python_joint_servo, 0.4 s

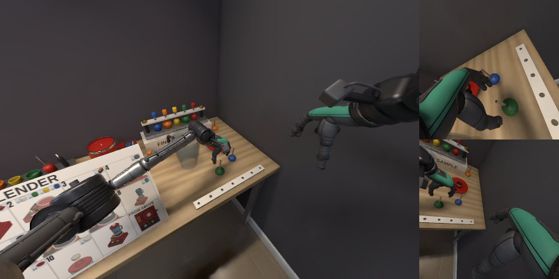R joints 41 75 -13 140 72 -93 51, 376 -249 338, 0 1 -100, 100 0 0, 96, tips 15 -12 123, 23 106 124, 6 106 125, -10 40 66, -21 39 60. L joints 57 15 -59 78 47 -62 7, 559 -50 110, 0 -1 -100, -72 70 -1, 63, tips 15 -8 125, 24 -86 126, 6 -86 126, -10 -40 66, -22 -39 59. Torso joints 328. Base. Head 0 36. Camera 109 0 576, 78 0 -63, 0 -100 0
right.servo_j([0.716, 1.318, -0.226, 2.435, 1.261, -1.631, 0.893])
right.gripper.move(0.096)
right.move_thumb(0.015, -0.012, 0.123)
right.move_index(0.023, 0.106, 0.124)
right.move_middle(0.006, 0.106, 0.125)
right.move_ring(-0.010, 0.040, 0.066)
right.move_little(-0.021, 0.039, 0.060)
left.servo_j([0.988, 0.255, -1.032, 1.354, 0.824, -1.079, 0.118])
left.gripper.move(0.063)
left.move_thumb(0.015, -0.008, 0.125)
left.move_index(0.024, -0.086, 0.126)
left.move_middle(0.006, -0.086, 0.126)
left.move_ring(-0.010, -0.040, 0.066)
left.move_little(-0.022, -0.039, 0.059)
torso.move(0.328)
base.move(0.000, 0.000, 0.000)
head.move(0.000, 0.629)

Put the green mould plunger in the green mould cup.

left.servo_j([0.943, 0.238, -1.050, 1.289, 0.801, -1.002, 0.089])
left.move_index(0.024, -0.085, 0.126)
left.move_little(-0.021, -0.039, 0.059)
head.move(-0.003, 0.626)
